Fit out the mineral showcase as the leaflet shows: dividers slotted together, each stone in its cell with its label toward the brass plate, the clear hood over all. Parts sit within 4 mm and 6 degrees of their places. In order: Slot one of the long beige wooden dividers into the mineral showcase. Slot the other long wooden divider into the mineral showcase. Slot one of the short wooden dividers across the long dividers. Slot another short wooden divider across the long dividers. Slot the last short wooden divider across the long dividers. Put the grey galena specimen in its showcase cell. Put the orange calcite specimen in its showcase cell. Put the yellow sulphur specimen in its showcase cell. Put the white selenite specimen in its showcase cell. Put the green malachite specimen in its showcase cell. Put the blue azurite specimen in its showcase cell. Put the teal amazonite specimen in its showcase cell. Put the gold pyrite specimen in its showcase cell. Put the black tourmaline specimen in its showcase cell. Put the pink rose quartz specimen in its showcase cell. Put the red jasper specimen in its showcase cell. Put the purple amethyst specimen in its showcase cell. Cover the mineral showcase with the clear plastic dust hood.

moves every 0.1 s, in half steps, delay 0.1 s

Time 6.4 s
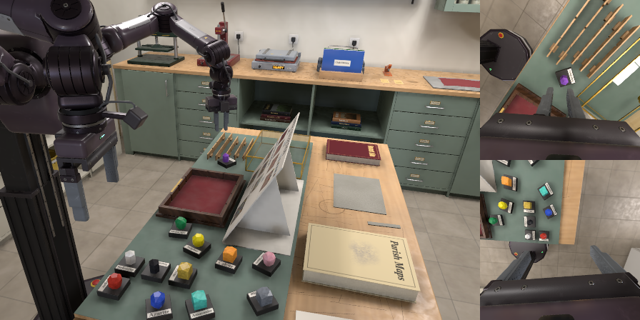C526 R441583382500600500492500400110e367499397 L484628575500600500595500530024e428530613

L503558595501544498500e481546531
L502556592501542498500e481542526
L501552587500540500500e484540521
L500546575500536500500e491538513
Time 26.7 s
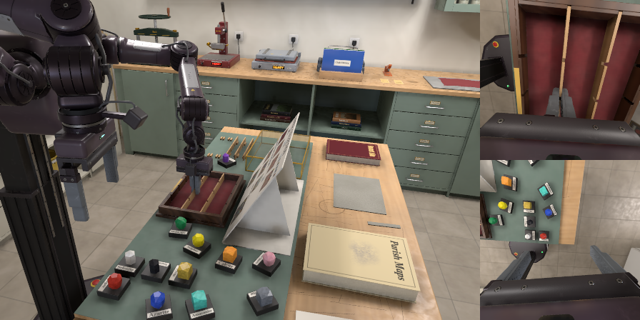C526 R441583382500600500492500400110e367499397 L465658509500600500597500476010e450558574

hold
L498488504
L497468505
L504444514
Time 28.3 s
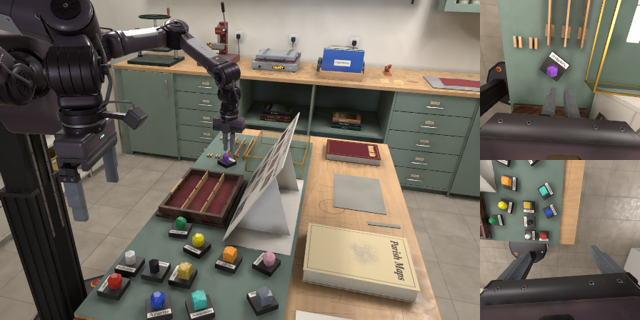C526 R441583382500600500492500400110e367499397 L493643564500600500597500476014e439544604

L552500606
L550500605
L549502602
L543508592
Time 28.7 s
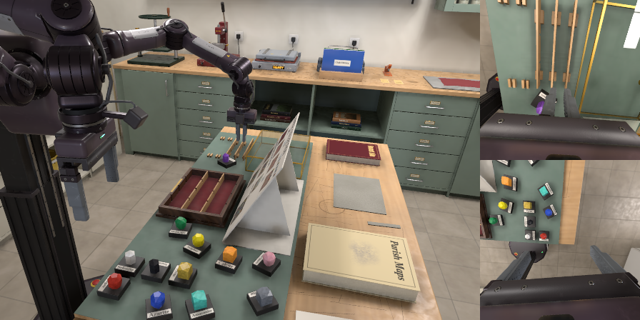C526 R441583382500600500492500400110e367499397 L505643588500600500597500476014e438544606

L534518571
L521524550
L509526525
L502520508
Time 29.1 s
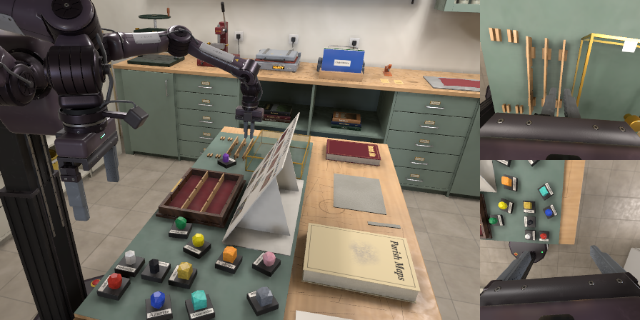C526 R441583382500600500492500400110e367499397 L512648603500600500597500476014e441549601

hold
hold
L497498501
hold
hold
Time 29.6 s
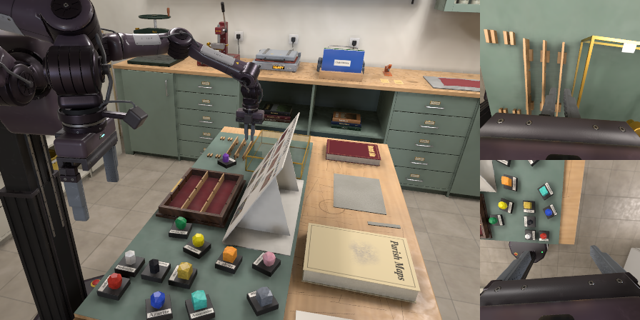C526 R441583382500600500492500400110e367499397 L512650603500600500597500476014e442551600

L496518500
L495538502
L495544502
L496540500
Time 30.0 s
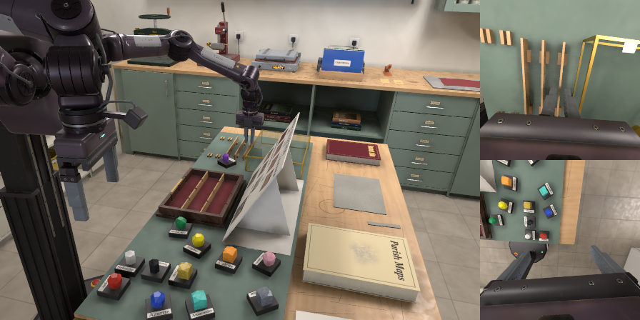C526 R441583382500600500492500400110e367499397 L512654603500600500597500476014e443554599

L496530500
L496516500
hold
L497500501
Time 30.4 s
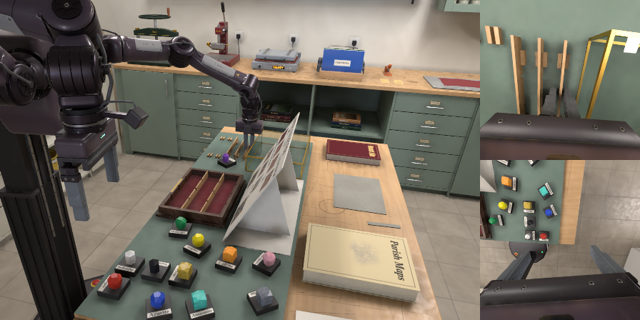C526 R441583382500600500492500400110e367499397 L512661603500600500597500476014e443558596

L497498501500500500487
hold
hold
hold
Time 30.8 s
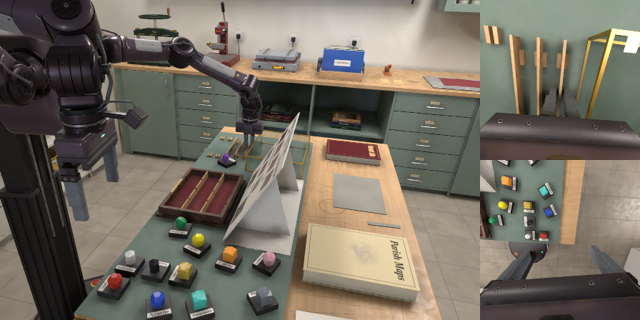C526 R441583382500600500492500400110e367499397 L512661603500600500597500476014e443559596

hold
hold
hold
hold
L496476500
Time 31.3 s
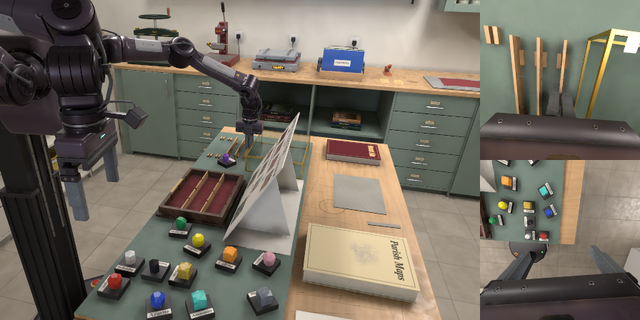C526 R441583382500600500492500400110e367499397 L512661603500600500597500476003e443559596

L494450499498502499500
L486426488499516497500
L475416471499534497500
L456436442497542496500
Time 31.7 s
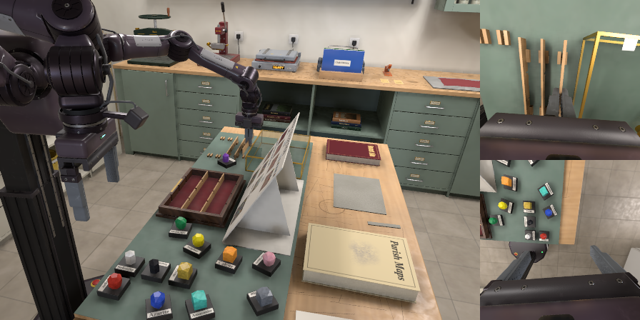C526 R441583382500600500492500400110e367499397 L511652602501600500596499471003e441551602

L438468416496546498500
L433492405496546498500
L436500399495546497500
L440502397495546497500
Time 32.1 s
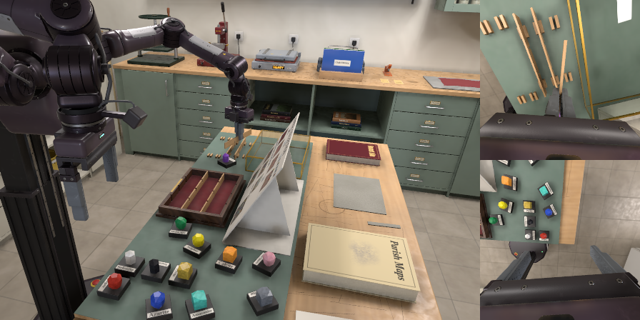C526 R441582382500600500492500400110e367499397 L500643585503600497580496440003e434543611

L443502396495546497500
L446500393494546499500
L450498391494546499500e524492468
L455498389494546499500e531488455
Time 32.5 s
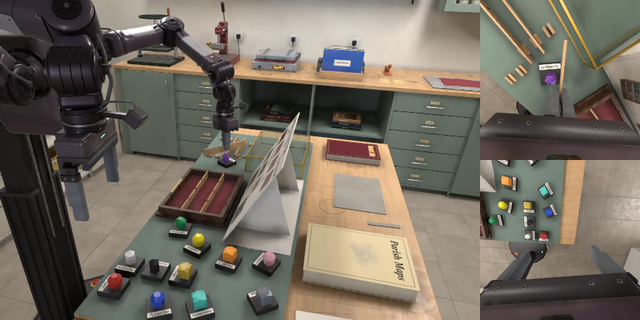C526 R441583382500600500492500400110e367499397 L488643561504600492553491416003e434542611

L460496389494546499500
L465496388494546499500
L470494388494544499500
L473494387495544502500
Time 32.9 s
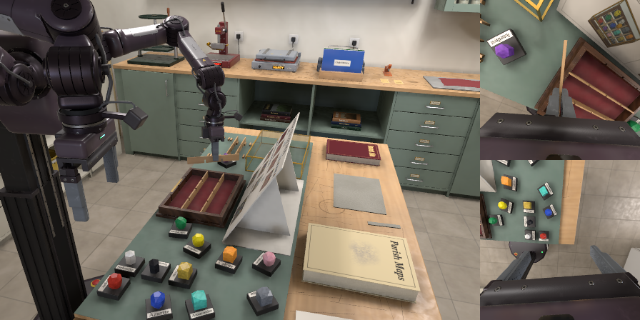C526 R441583382500600500492500400110e367499397 L479643536501599487520487403003e441541600

L477496392495544502500
L482508408496540500500
L485520431496530500500e519510435
L491528461496520500500e511510458
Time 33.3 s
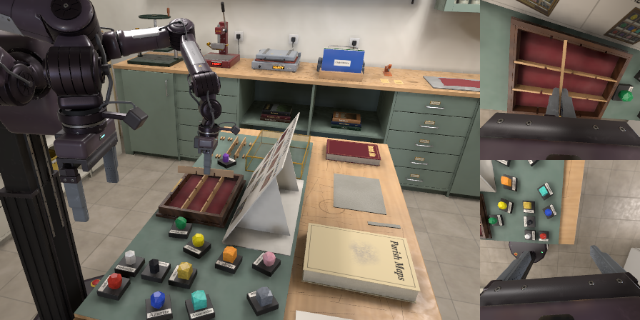C526 R441583382500600500492500400110e367499397 L475643512495599485487484402003e448542583

L495528488497512501500
L499516502
hold
hold
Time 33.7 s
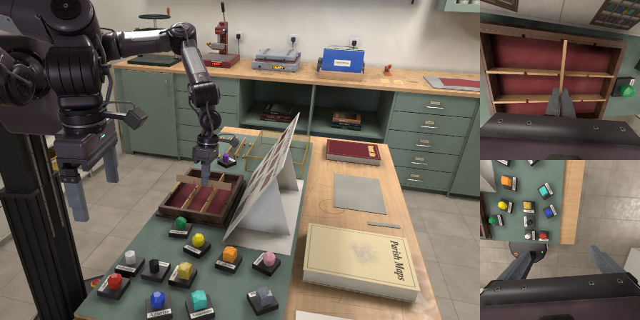C526 R441583382500600500492500400110e367499397 L474648506493598484477482404003e450544577

L497498501
L497500501
L499510502501502498500
L498518504
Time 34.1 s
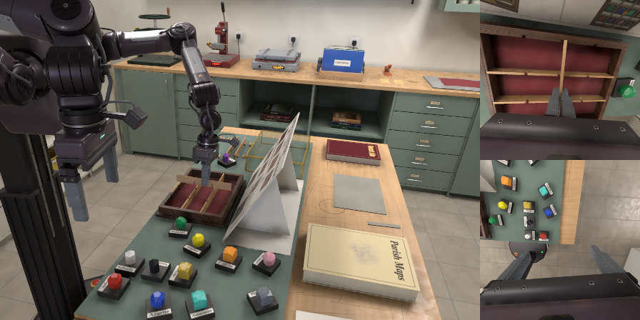C526 R441583382500600500492500400110e367499397 L474649506493598484477483404003e450544577

L498516504
L498508504
L500502504500498500500
L500502504499496502500
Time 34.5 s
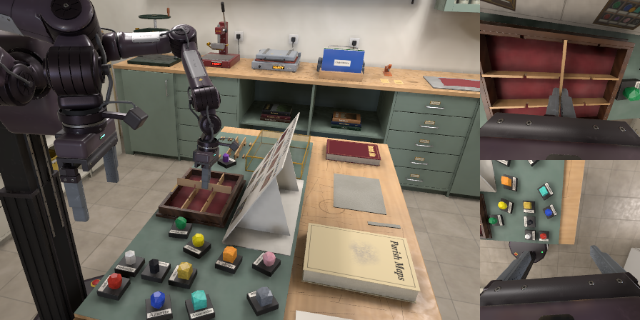C526 R441583382500600500492500400110e367499397 L474652506494599484476483404003e450545576

L503504504
L504504502500500500500
L502504501501502498500
L501502503500502496500
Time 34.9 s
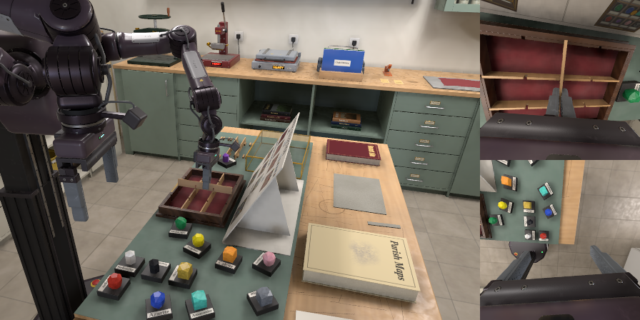C526 R441583382500600500492500400110e367499397 L475652507494598483478482404003e450546576

hold
L502502505500504496500
L502502505506504494500
L500504504513500493500
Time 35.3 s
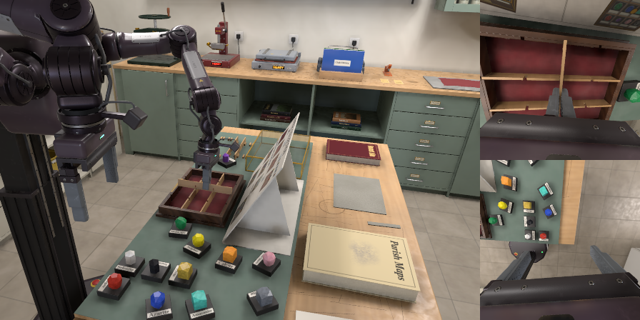C526 R441583382500600500492500400110e367499397 L475653507495599484476483405003e450546576

L497506501520500493500
L497506501524500493500
L497506501516500495500
L496506500
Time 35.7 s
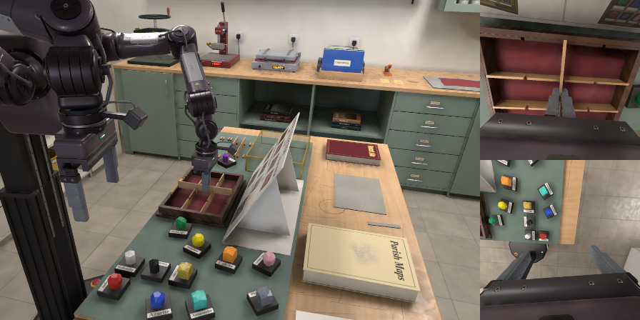C526 R441583382500600500492500400110e367499397 L475654506499600498475498403003e451545567

L496508503
L496508503498500499500
hold
hold
